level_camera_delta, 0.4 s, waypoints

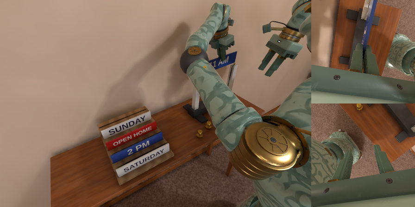R 406 322 583, -32 95 0, 3 1 100, 43. L 299 340 769, 26 96 14, 48 -1 -88, 5. Base. Camera 638, -5 61 79, 100 8 0

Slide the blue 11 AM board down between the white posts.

R500500500 L498639500500500501495 B500500500
